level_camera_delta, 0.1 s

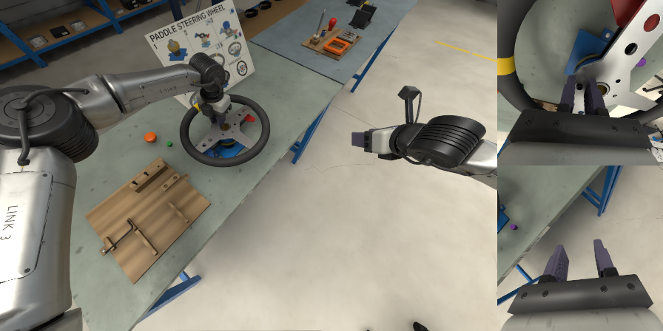R 329 381 284, -13 76 63, 98 0 21, 44. L -108 449 413, 0 100 0, 88 0 -47, 18. Base. Head 0 63. Camera 565, 0 89 45, 100 0 0

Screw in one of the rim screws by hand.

R500500500 L500500500500439500500 B500500500
